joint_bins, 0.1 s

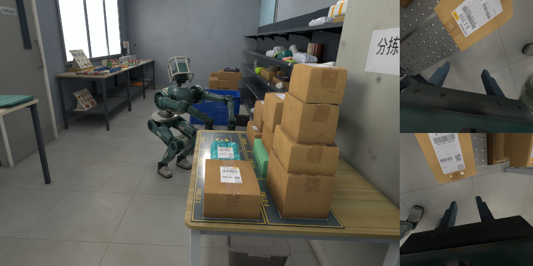R joints 93 7 -122 91 86 -67 41, 434 -30 447, 9 -15 -98, 70 -70 18, 44. L joints 84 31 -110 78 88 -68 -42, 520 187 436, -1 3 -100, -100 0 1, 74. Torso joints 25. Base. Camera 1846 -1593 1307, -65 68 -34, 71 70 3

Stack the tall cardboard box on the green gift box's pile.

122 126 125 122 124 132 128 102 122 124 128 117 127 132 122 171 129 128 128 128
